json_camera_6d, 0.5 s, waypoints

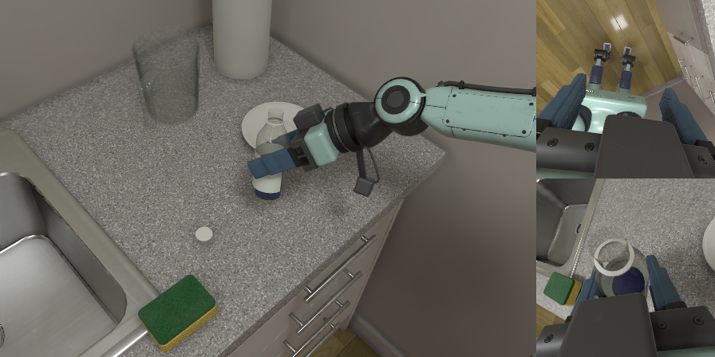R -4 -30 771, -82 28 49, 32 -48 82, 51. L -49 308 346, -6 63 77, -4 -77 63, 94. Camera 701, 6 -63 -77
{"right": {"position": [-0.004, -0.030, 0.771], "rotation": [-0.469, -0.829, -0.305, 0.322, -0.482, 0.815], "gripper": 0.051}, "left": {"position": [-0.049, 0.308, 0.346], "rotation": [-0.997, -0.005, -0.072, -0.041, -0.775, 0.631], "gripper": 0.094}}

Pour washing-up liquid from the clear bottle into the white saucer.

{"right": {"position": [-0.005, -0.075, 0.808], "rotation": [-0.282, -0.957, 0.064, 0.451, -0.073, 0.889], "gripper": 0.045}, "left": {"position": [-0.049, 0.308, 0.346], "rotation": [-0.997, -0.005, -0.071, -0.041, -0.775, 0.631], "gripper": 0.094}}
